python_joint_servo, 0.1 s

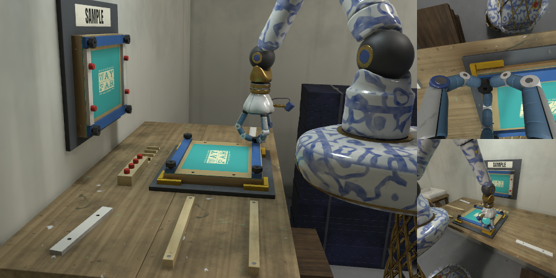R joints 64 37 18 122 -26 24 -79, 317 -282 51, 1 0 -100, 60 80 1, 20, tips 0 -19 132, 15 6 132, -16 11 132. Torso joints 572. Base. Camera 327 920 384, 11 -96 -27, -99 -12 3
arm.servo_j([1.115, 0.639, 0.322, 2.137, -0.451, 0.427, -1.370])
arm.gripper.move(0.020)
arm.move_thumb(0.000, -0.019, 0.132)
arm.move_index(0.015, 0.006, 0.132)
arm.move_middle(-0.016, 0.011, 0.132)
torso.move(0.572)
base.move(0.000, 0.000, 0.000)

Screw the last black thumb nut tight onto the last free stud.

arm.servo_j([1.017, 0.626, 0.209, 2.134, -0.297, 0.403, -1.035])
arm.gripper.move(0.005)
arm.move_thumb(0.000, -0.008, 0.125)
arm.move_index(-0.002, -0.001, 0.119)
arm.move_middle(0.001, 0.000, 0.120)
